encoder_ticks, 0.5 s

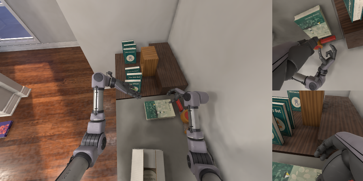R joints 22 12 91 34 -78 17, 588 -255 155, -8 50 -86, 99 -6 -12, 57, tips 15 11 124, 24 82 125, 5 83 125, -11 40 66, -27 37 59. L joints 37 -5 82 70 -99 144, 608 -9 335, 24 -93 27, 36 34 87, 30, tips 56 -104 74, 30 -143 97, 5 -154 102, -20 -144 98, -44 -123 85. Torso joints 508. Base. Head 0 58. Camera 229 0 837, 53 0 -85, 0 -100 0
2296,2188,3080,2436,1156,2246,57,15,11,124,24,82,125,5,83,125,-11,40,66,-27,37,59,2472,1996,2985,2848,917,3688,30,56,-104,74,30,-143,97,5,-154,102,-20,-144,98,-44,-123,85,508,0,0,2048,2048,2708

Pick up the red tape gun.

2313,2153,3021,2218,1119,2398,58,15,10,124,24,83,125,5,83,125,-11,40,67,-27,37,60,2472,1996,2984,2848,917,3688,30,56,-104,74,30,-143,97,5,-154,102,-20,-145,97,-44,-124,84,508,0,0,2048,2050,2708
